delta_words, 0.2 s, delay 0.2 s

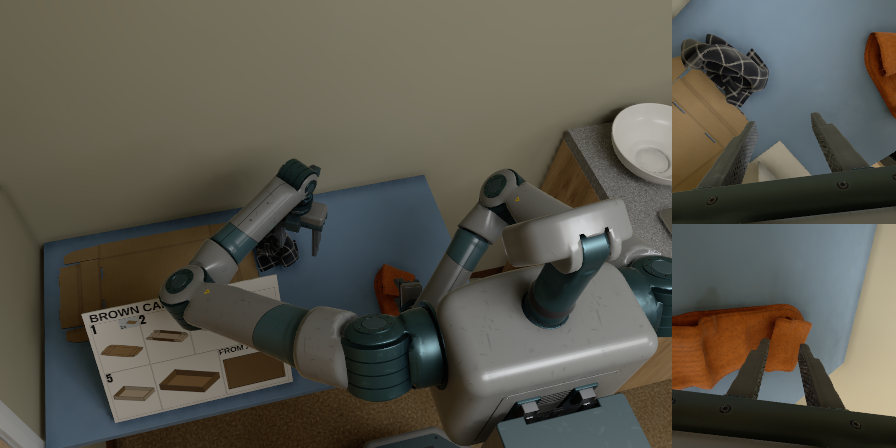R 219 1498 842, -7 69 72, -8 -72 69, 40. L -41 1373 894, 0 100 0, 96 0 -28, 74. Base. Camera 1550, 3 82 57, 100 -4 0

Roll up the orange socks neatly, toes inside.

R right 1 up 8 near 8 tipnear 4 L right 0 B500500500
